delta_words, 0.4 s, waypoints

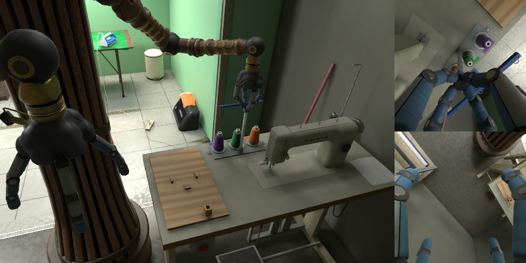R -253 457 418, 0 100 0, 90 0 45, 195, tips 0 -110 179, 109 0 179, 0 109 179, -109 0 179. L 259 702 1176, 1 100 0, -98 1 -18, 21, tips 0 19 178, 19 0 179, 0 -21 178, -21 0 179. Base. Camera 1010, 2 60 80, 100 -3 0

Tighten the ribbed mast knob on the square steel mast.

R tipaway 0 L up 1 away 1 cw 48 close 15t500487493i480501489m501519490r520499488 B500500500
